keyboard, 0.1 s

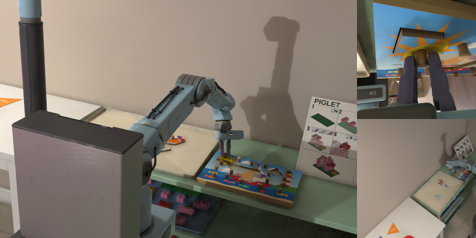R 229 813 1603, 7 87 -49, 99 0 14, 13. Base. Camera 859, 3 39 92, 100 -7 0

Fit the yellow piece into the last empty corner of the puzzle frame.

> f2 w1 x4
